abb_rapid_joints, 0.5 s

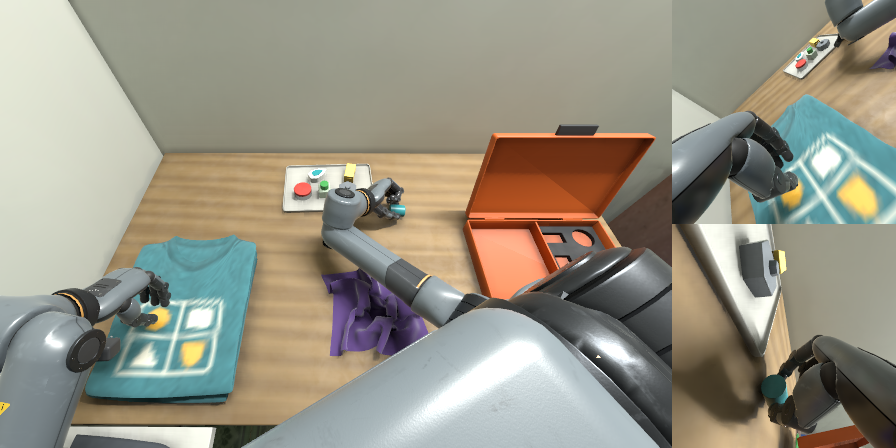R joints 6 18 -19 82 -45 -92 47, 482 -416 30, -38 -64 -67, 77 -62 16, 15, tips 16 23 123, 25 66 125, 6 44 74, -13 40 66. L joints -6 35 -19 136 32 -78 4, 438 165 127, -2 1 -100, -81 58 2, 14, tips 17 -31 124, 25 -62 125, 6 -62 125, -14 -63 121. Torso joints 710. Base. Camera 115 -34 655, 51 -28 -81, -47 -88 0
T_ROB_R: MoveAbsJ [5.7,17.7,-19.1,81.8,-44.6,-92.4,46.9], vmax, fine, tool0;
T_ROB_R: g_MoveTo 15.0;
T_ROB_R: Set_thumb [16.2,23.1,123.4];
T_ROB_R: Set_index [25.2,65.7,124.6];
T_ROB_R: Set_middle [5.6,43.6,73.8];
T_ROB_R: Set_ring [-13.1,40.3,65.5];
T_ROB_L: MoveAbsJ [-5.8,35.2,-19.4,136.5,31.5,-77.6,3.8], vmax, fine, tool0;
T_ROB_L: g_MoveTo 14.5;
T_ROB_L: Set_thumb [17.1,-31.1,123.8];
T_ROB_L: Set_index [24.9,-62.1,124.5];
T_ROB_L: Set_middle [5.6,-62.1,124.7];
T_ROB_L: Set_ring [-14.0,-63.0,121.2];
Set_torso [709.8];
Set_base [0.0,0.0,0.0];

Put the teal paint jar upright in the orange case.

T_ROB_R: MoveAbsJ [-1.3,17.1,-9.8,98.2,-32.1,-85.5,46.6], vmax, fine, tool0;
T_ROB_R: g_MoveTo 0.0;
T_ROB_R: Set_thumb [18.9,39.5,119.2];
T_ROB_R: Set_index [24.2,50.2,119.7];
T_ROB_R: Set_middle [5.6,43.6,67.9];
T_ROB_R: Set_ring [-13.2,40.4,59.6];
T_ROB_L: MoveAbsJ [-5.9,35.2,-19.4,136.4,31.5,-77.5,3.8], vmax, fine, tool0;
T_ROB_L: g_MoveTo 14.2;
T_ROB_L: Set_thumb [17.2,-30.8,123.9];
T_ROB_L: Set_index [24.8,-62.2,124.3];
T_ROB_L: Set_middle [5.6,-61.4,124.3];
T_ROB_L: Set_ring [-14.4,-63.0,121.2];
